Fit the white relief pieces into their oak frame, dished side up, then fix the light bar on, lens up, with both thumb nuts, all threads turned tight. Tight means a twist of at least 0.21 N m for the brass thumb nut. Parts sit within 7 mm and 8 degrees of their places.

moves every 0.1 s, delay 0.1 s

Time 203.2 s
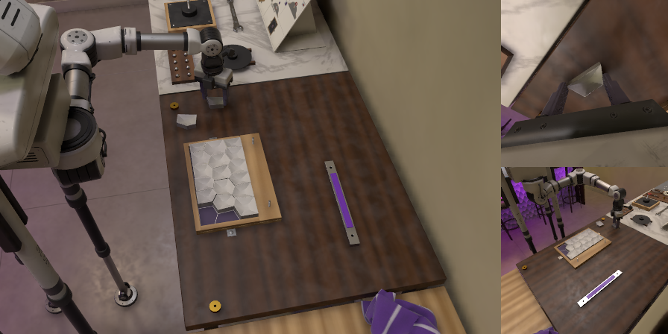C552 R471785545500600502593500462064e385715520

R500482498500502500500
R500476494500505500500
R502476483500512500500
R504481469500523500500
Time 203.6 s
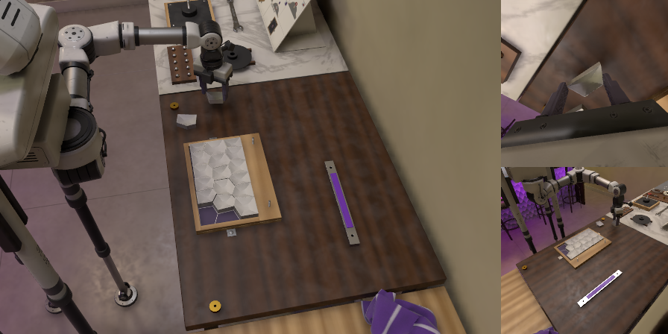C552 R471776542500600502589500455064e384711519

R506489456500534500500e497498499
R507495445500542500500
R508499439499546500500
R508500437499547500500
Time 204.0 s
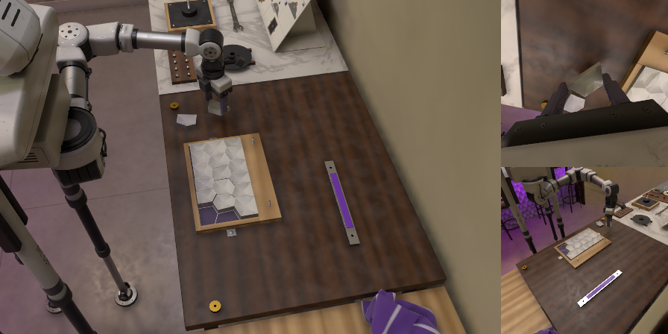C552 R474773521501600502552501414064e384710519

R508500437499548500500
R508500437500548500500
R508500437500548500500
R508500437500547500500
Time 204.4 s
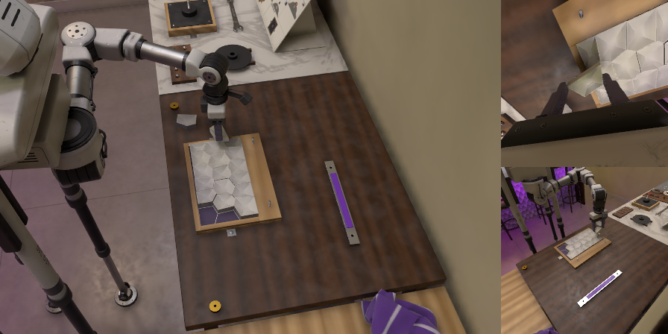C552 R478773495501600501486501401064e391710520

R508500437499547500500
R508500437499548500500
R508500438500548500500e545506500
R508500438500547500500
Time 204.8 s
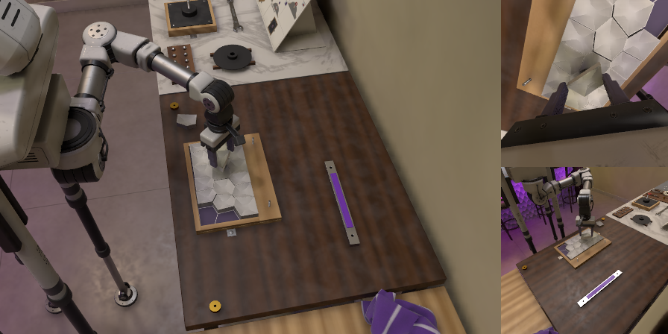C552 R481774469501600501426501432064e407711520

R508500438500547500500
R508501438500547500500
R507503443500543500500
R506506451499537500500
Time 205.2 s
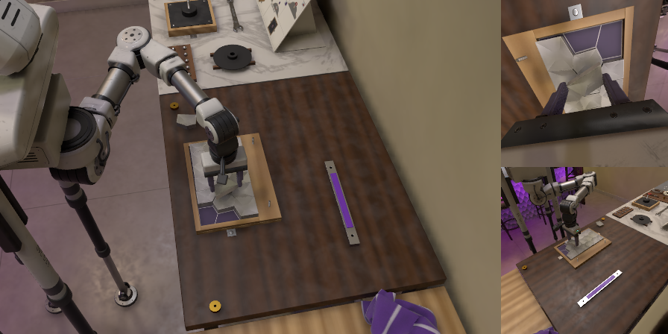C552 R485774444501600501400501492064e430712516

R504507465499527500500
R503507480499516500500
R502505491500507500500
hold
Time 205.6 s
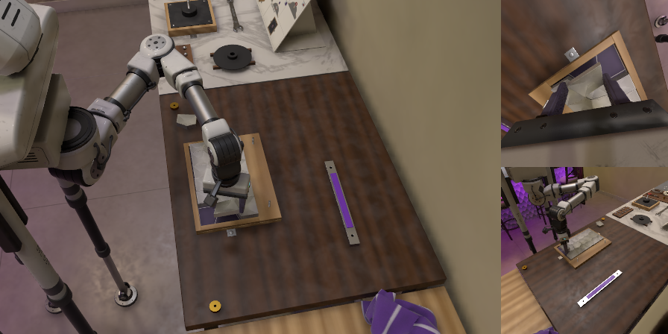C552 R486777434500600500402500519064e441714512

R500501500
hold
hold
hold
R500501498
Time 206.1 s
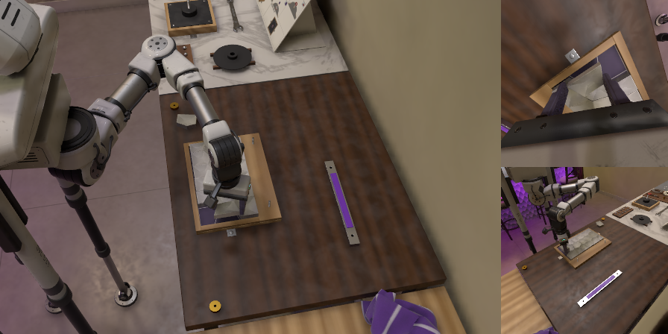C552 R486777434501600500402500519064e441714512

R501503497500499500500
R501505498
R501507500
R500508500
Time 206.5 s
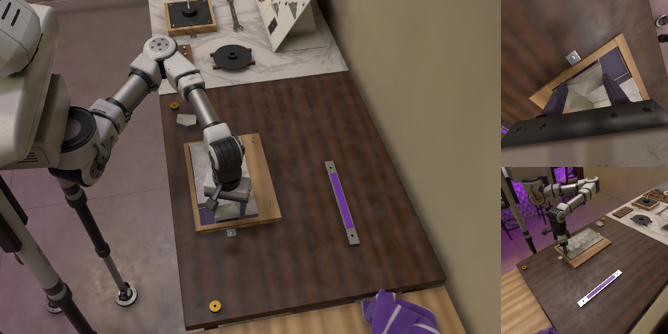C552 R486779433500600500402500518064e442715511

R500508500
R500507500500501500500
R500505501
hold
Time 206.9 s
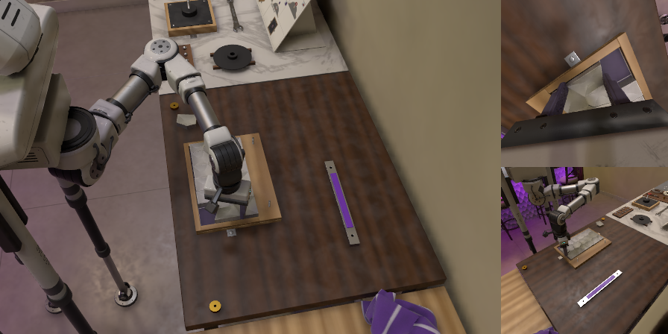C552 R487782433500600500402500519064e442716511

hold
hold
R500500500500500500512
hold
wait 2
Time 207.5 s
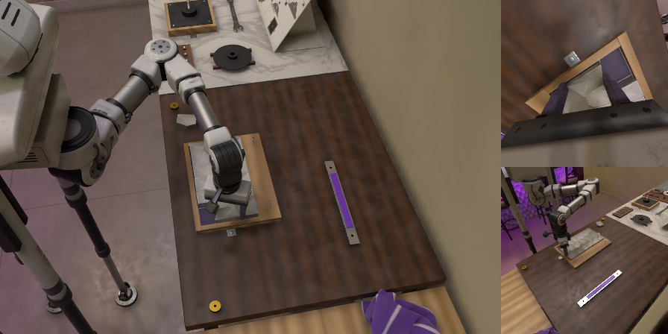C552 R486782433500600500402500519075e442716511

hold
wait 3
R500494500
R500486500
R500478500
